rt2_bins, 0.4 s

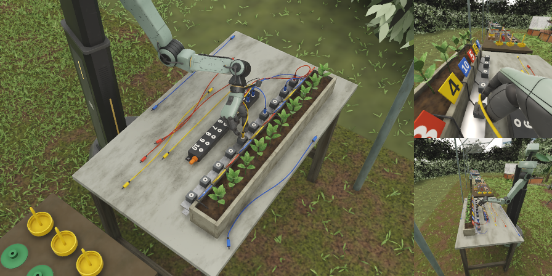R 243 -652 876, 12 -51 -85, -99 -16 -4, 4, tips 20 41 148, 22 74 150, 9 54 76, -13 52 68. Base. Camera -545 -1541 2270, 36 52 -77, 83 -56 0

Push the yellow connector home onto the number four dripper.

0 128 127 136 131 136 128 245 128 127 128 127 127 128 127 127 135 128 126 134 128 128 128
